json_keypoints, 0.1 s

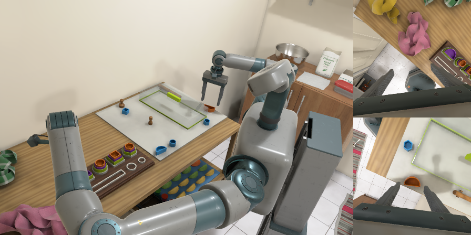R 361 -627 70, 0 0 -100, 100 -6 0, 82. L 553 367 226, -1 0 -100, 48 -88 0, 128. Base. Camera 86 917 1023, 23 -78 -58, -93 -36 11
{"right": {"points": [361.4, -626.9, 189.7, 310.5, -623.5, 69.7, 412.4, -629.6, 69.8]}, "left": {"points": [553.9, 367.3, 346.4, 588.4, 302.2, 226.2, 517.8, 432.3, 226.6]}, "base": [0.0, 0.0, 0.000]}

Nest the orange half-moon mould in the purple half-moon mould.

{"right": {"points": [362.1, -625.3, 190.6, 311.2, -621.9, 70.6, 413.1, -628.0, 70.6]}, "left": {"points": [553.8, 367.3, 346.5, 588.3, 302.1, 226.4, 517.7, 432.2, 226.6]}, "base": [0.1, 0.0, 0.000]}
